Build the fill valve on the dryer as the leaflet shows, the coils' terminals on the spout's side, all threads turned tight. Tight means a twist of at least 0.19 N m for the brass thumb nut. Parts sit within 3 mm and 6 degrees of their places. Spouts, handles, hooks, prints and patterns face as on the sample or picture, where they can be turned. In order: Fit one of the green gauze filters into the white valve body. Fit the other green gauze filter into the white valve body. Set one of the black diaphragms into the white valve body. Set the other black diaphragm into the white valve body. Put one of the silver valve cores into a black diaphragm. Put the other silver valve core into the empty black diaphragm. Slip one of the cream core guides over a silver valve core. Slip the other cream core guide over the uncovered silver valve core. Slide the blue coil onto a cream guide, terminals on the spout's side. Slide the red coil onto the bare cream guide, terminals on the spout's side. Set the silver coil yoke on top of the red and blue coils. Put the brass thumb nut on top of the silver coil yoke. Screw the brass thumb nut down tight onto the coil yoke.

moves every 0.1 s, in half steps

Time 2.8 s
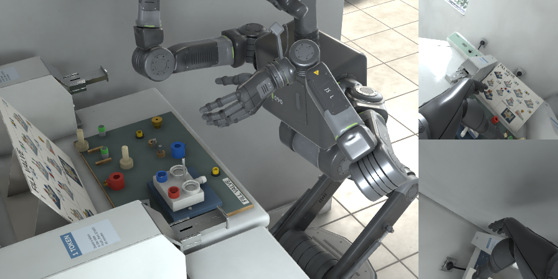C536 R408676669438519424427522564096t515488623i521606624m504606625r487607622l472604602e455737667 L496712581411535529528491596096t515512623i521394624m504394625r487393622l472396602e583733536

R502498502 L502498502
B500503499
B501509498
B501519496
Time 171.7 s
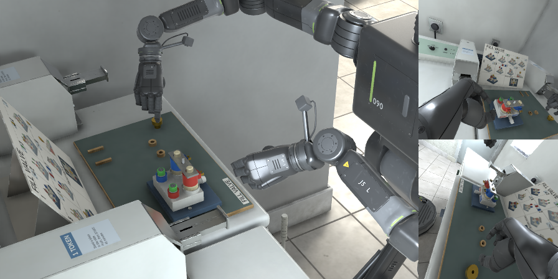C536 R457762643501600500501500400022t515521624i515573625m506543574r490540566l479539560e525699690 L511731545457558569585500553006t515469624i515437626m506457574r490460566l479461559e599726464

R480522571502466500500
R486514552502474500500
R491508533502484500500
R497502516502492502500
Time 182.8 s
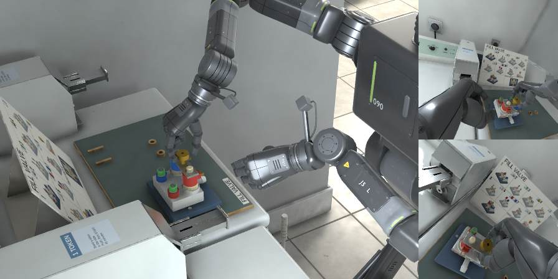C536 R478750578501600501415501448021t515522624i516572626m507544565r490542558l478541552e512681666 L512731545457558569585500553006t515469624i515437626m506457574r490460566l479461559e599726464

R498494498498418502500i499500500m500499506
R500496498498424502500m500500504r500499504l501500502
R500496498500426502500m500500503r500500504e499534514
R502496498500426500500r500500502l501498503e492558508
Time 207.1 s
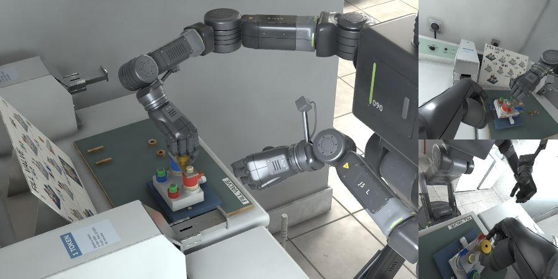C536 R477749577500600499579499439021t515522625i516572625m506544574r490540566l479539559e504705649 L511731545457557570585500553006t515469624i515437626m506457574r490460566l479461559e599727464

R502498502
hold
hold
R502498498502502500500t500506500i500496500
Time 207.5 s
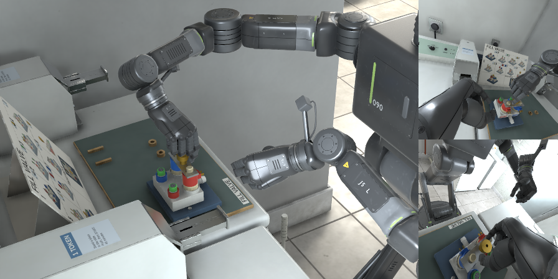C536 R477750578500600500579500439021t515522625i516572625m506544574r490540566l479539559e504705649 L511731545457558569585500553006t515469624i515437626m506457574r490460566l479461559e599727464

R504498499502504500500
R504498501500506500500i500496500
Rt500500499i499495500
R502498500500504500500
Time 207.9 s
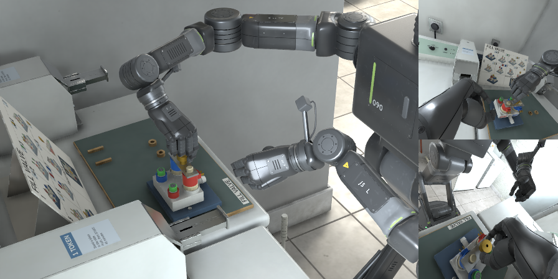C536 R477750578500600500577500436015t515525624i515568626m506544574r490540566l479539559e504705649 L511731545457558569585500553006t515469624i515437626m506457574r490460566l479461559e599727464

R502498498500512500500t501502500i500499500
R502498498500544502500t501509499i501495499m500500499r500500499
R502498500500580502500t501515497i502489497m500500497r500500497l500500497
R502496502500598500500t501518495i502485495
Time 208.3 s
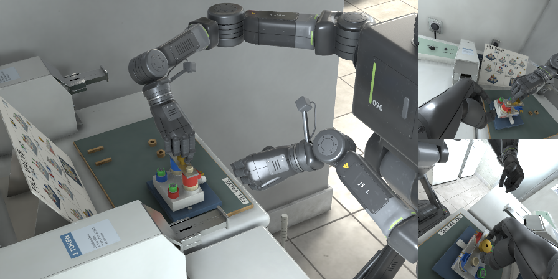C536 R477750578500600501548501412013t515527624i516567626m506544572r490540564l479540558e506706657 L511731545457558570585500553006t515469624i515437626m506457574r490460566l479461559e599727464

R502496500500604500500m500500497r500500497e530488578
R502496498500598500500i502484495m500500497r500500497l501501498
R502496498498594502500t502516496m500500497r500500497l501501498
R502496498498590502500m500500497r500500497l501501498e517476534
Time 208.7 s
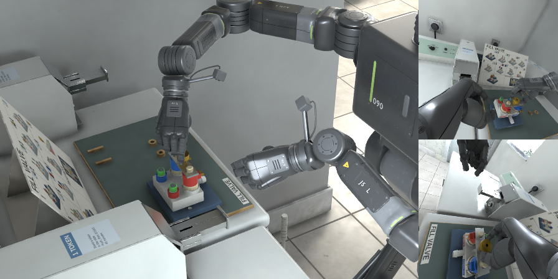C536 R477750578500600501482501402013t514528624i516567625m506544568r490540561l479540555e511703671 L511732545457558569585500553006t515469624i515437626m506457574r490460566l479461559e599727464

R502496498500588500500m500500497r500500497l500500498
R502496498500588500500e502490502 Le500502500
R502496498500590500500m500500497r500501497l500500498
R502496498500594500500
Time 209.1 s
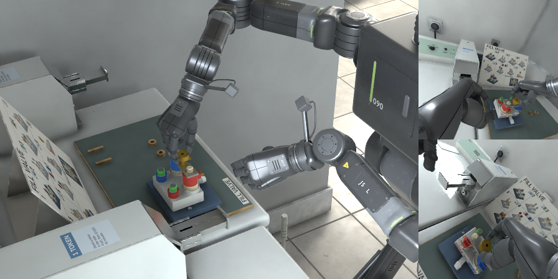C536 R477750578500600500429501430013t514528624i516567625m506544565r490540558l479541553e512700673 L511732545457558569585500553006t515469624i515437626m506457574r490460566l479461559e599727464

R502496498500600500500
R500496498500604502500t503516496m500501498r500501499l500501499
R500496498502606502500
R502496498502606500500e471492410
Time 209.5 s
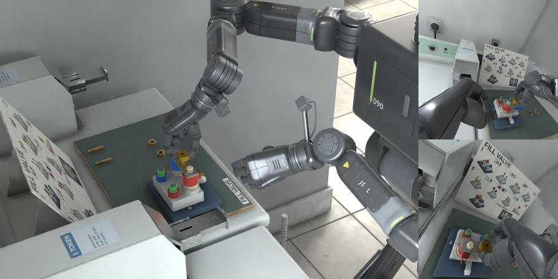C536 R477750578500600500400500494013t514527624i516566625m506545563r490541557l478541551e507700661 L512731545457558569585500553006t515469624i515437626m506457574r490460566l479461559e599727464

R502496498502606500500t503517495r499501499
R500496498502596500500e481484410
R502496500502562500500
R502496500
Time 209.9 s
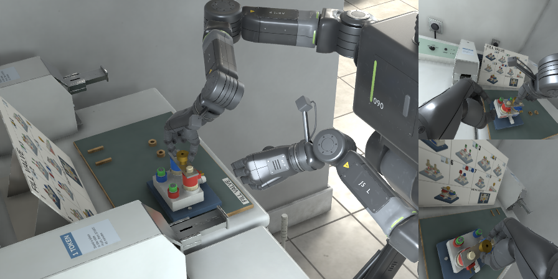C536 R477750578500600500411500546013t513527624i515566625m506545563r490542556l478542551e503698646 L512731545457558569585500553006t515469624i515437626m506457574r490460566l479461559e599727464

hold
hold
Rt504516496i502486496r500501500
Rt502508498i501493498
R500496500500498498500t499500500i500501500r500499500
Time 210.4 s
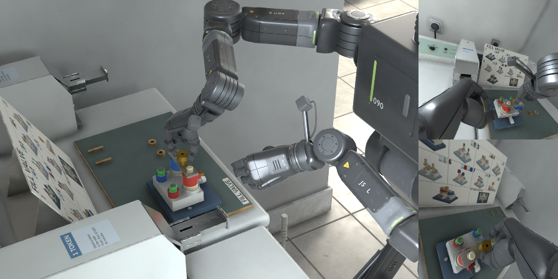C536 R477750578500600500411500546014t514527624i515566625m506545563r490542556l478542551e503698645 L512731545457558569585500553006t515469624i515437626m506457574r490460566l479461559e599727464

R500496500500496498500t500499500r500499500
R500496500500488498500t500499500i500501500
R502498500502456500500t500499500i500502500
R502498500500420500500t500497500i500503500e515496569
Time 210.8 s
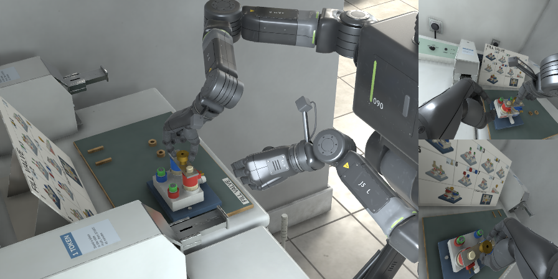C536 R477750577500600500406500534017t513524625i515568625m506545563r490541556l478542551e504698648 L511731545457557570585500553006t515469624i515437626m506457574r490460566l479461559e599727464

R503498503500400500500
R503496503500396500500
R503498503500394500500t501498500m500499502r500500502l500499501e532506585
R502498500500394500500t501499500i500501500m500499506r500499504
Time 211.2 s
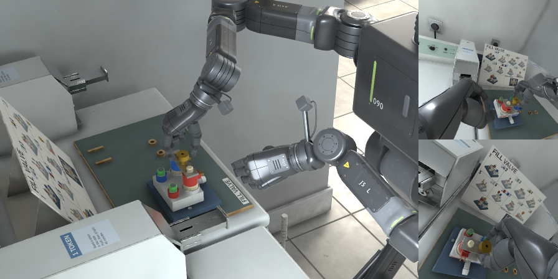C536 R477750578500600501406501465021t513522625i515570625m506545563r490541557l478541551e509698665 L512731545457558569585500553006t515469624i515437626m506457574r490460566l479461559e599727464

R502498498498400500500m500500507l500498505
R502498498498406500500t501500500m500500506r500499506l500499504
R502498498498408500500i500501500m500500506
R502496500498412500500m500499504r500500504l501500502
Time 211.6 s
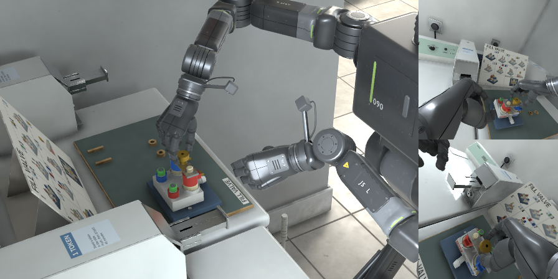C536 R477750578500600501449501414021t514521625i515572625m506544571r490540563l478540556e513700673 L511731545457558569585500553006t515469624i515437626m506457574r490460566l479461559e599727464

R502496500498412500500m500500502r500500502
R502498498500408500500m500500501r500500502l501500502
R505498497500404500500m500500501l500500502
R504498499500398500500
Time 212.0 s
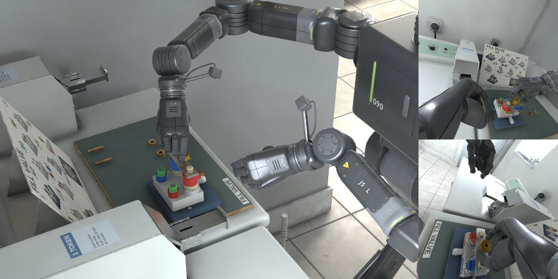C536 R477750578500600501510501401022t515521625i515572625m506543573r490540566l479540558e510704668 L511731545457558569585500553006t515469624i515437626m506457574r490460566l479461559e599727464

R504498499500398500500
R504498499500396500500l500500501
R504496499500404500500
R504496499500438500500
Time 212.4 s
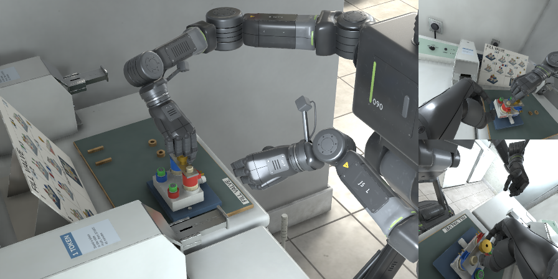C536 R477750578500600500572500430021t515521625i515572625m506543574r490540566l478539559e504707651 L511731545457558569585500553006t515469624i515437626m506457574r490460566l479461559e599727464

hold
R503498503500496502500
hold
Rt501501500
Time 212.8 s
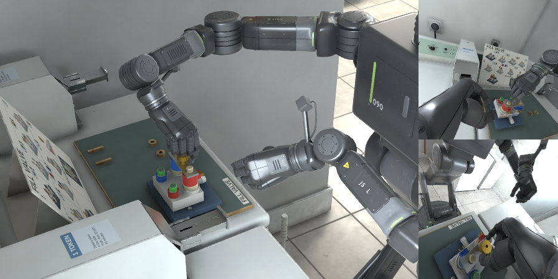C536 R477749578500600500579500439021t515521625i515572625m506543574r490540566l478539560e504707649 L512731545457558569585500553006t515469624i515437626m506457574r490460566l479461559e599727464

Rt501506500i500496500
R500498498500502500500t500506500
R502498498500504500500t500505500i500496500
R502498500500506500500t499500500i500496500
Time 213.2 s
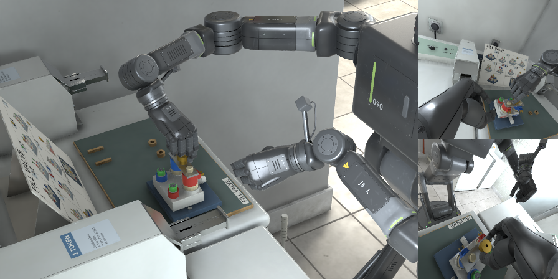C536 R477750578500600500578500438016t516525625i515569625m506543574r490540566l478539560e504707649 L511731545457558569585500553006t515469624i515437626m506457574r490460566l479461559e599727464

R504498501500506500500i500496500
R504498501500506500500t500502500i499500500
R502498498502530500500t501508498i501495498m500500499r500500499l501500499
R500498500502566500500t501515496i501489497m500500497r500500497l501500497e515492561
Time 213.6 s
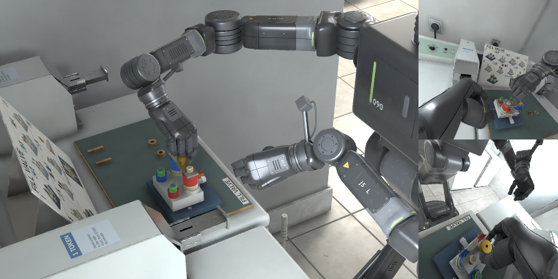C536 R477750578500600500572500430015t515526625i515567625m506543574r490540566l478539559e504707651 L512731545457558569585500553006t515469624i515437626m506457574r490460566l479461559e599727464

R502498500500592502500t501517495i502485496
R504496501498604502500m500500497r500500497
R504496501498602500500m500500497r500500497l500500498
R502496498498598500500t503515496m500500497l501500498
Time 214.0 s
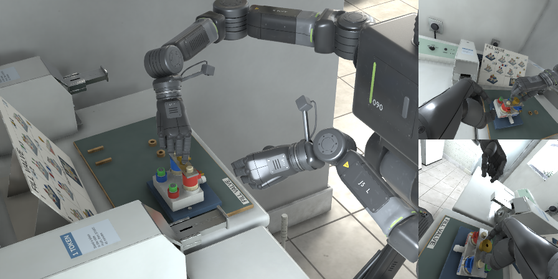C536 R477750578500600501513501401012t514528624i515567625m507543570r490540562l479540556e510705668 L512731545457558569585500553006t515469624i515437626m506457574r490460566l479461559e599727464

R502496498500594500500m500500497r500500497l501501498
R502496498500590500500m500500497r500500497l500501498e512476521
R502496498500588500500
R502496498500592500500m500500497r500501498l500500498e498504491
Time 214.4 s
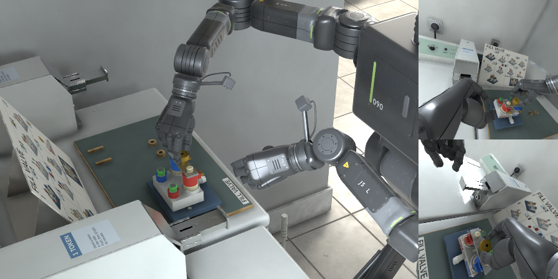C536 R477750578500600501451501413012t515528624i515566625m507543566r490540559l479541554e513701673 L511731545457558569585500553006t515469624i515437626m506457574r490460566l479461559e599727464

R502498498500598500500
R502498498500602500500m500501498r500501498l500501498
R500496498500604500500
R500496498502604500500e468492423
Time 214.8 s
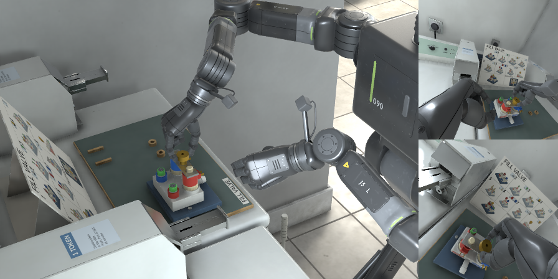C536 R477750578501600500407501463013t515527624i515566625m507544564r490541557l478541551e509703666 L511731545457558569585500553006t515469624i515437626m506457574r490460566l479461559e599727464

R500496498502606500500m500501499r499502499e467480409
R500496498502606500500
R502496498502602500500e479478403 Le500504500
R502496500502570500500 L502494500500500500500
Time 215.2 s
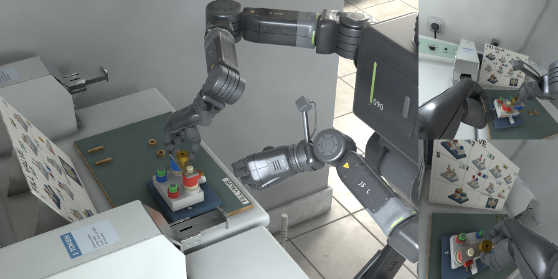C536 R477750578500600499406501533013t514527624i515566625m507545563r490542556l478542551e504700649 L512731545457558569585500553006t515469624i515437626m506457574r490460566l479461559e599727464

R502496500502532500500 L502498500
hold
R502496500502502498500
hold
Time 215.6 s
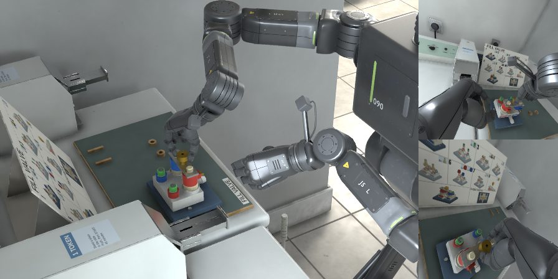C536 R477750578500600500411500546014t514527624i515566625m507545563r490543556l478542551e503699645 L512731545457558569585500553006t515469624i515437626m506457574r490460566l479461559e599727464

hold
R500496500500498500500t502509498i501493498
R500496500500496500500t500501500i500499500
R502496500500496500500t500499500i500501500
